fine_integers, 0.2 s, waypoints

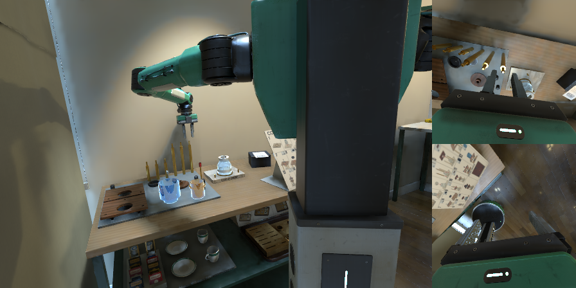R 480 -368 472, 0 0 -100, 0 -100 0, 110. L 653 536 235, 0 0 -100, 52 -86 0, 34. Base. Camera -578 164 461, 96 17 -22, 16 -98 -7
47967,-36783,47170,-31413,2,33,11000,65256,53570,23453,30243,8425,55,3366,0,0,0

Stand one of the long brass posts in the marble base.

47946,-36782,47175,-31411,1,18,11000,65147,53624,22643,30243,8426,53,3366,2,-3,-1
